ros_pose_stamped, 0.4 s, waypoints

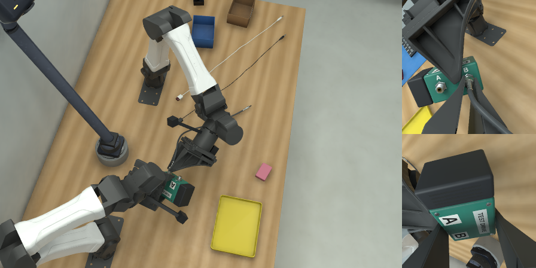R 211 -128 954, 15 61 -78, -20 -76 -62, 60. L 211 -75 972, -37 -79 -49, -53 61 -59, 12. Camera 351 -604 2168, -6 48 -88, 98 20 4
right_pose: {position: {x: 0.2114, y: -0.1277, z: 0.9538}, orientation: {x: -0.936, y: 0.120, z: -0.038, w: 0.328}}
right_gripper: {position: 0.0598}
left_pose: {position: {x: 0.2112, y: -0.0748, z: 0.9720}, orientation: {x: 0.167, y: -0.846, z: 0.408, w: 0.299}}
left_gripper: {position: 0.0117}

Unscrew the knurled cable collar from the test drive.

right_pose: {position: {x: 0.2109, y: -0.1271, z: 0.9539}, orientation: {x: -0.936, y: 0.119, z: -0.037, w: 0.329}}
right_gripper: {position: 0.0497}
left_pose: {position: {x: 0.2102, y: -0.0738, z: 0.9713}, orientation: {x: 0.144, y: -0.850, z: 0.417, w: 0.289}}
left_gripper: {position: 0.0316}
